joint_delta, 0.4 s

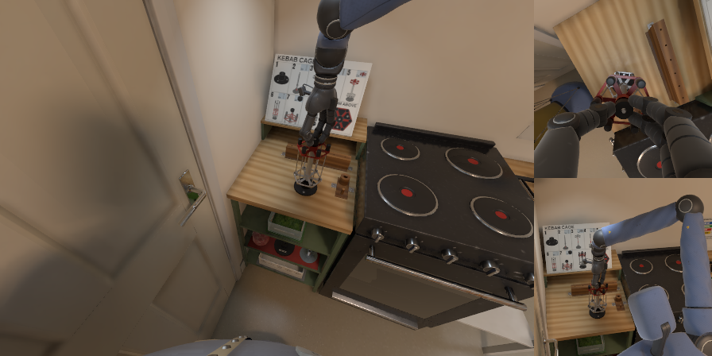R joints 136 15 -138 107 -47 34 -143, 739 -67 250, -1 -1 -100, 76 -65 0, 19, tips 0 -23 176, 15 18 178, -15 19 177. Torso joints 656. Base. Camera 137 8 654, 69 10 -71, 15 -99 0

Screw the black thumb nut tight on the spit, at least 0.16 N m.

R460529564489420481942485t500518493i500484494m500485495 T501 B500500500
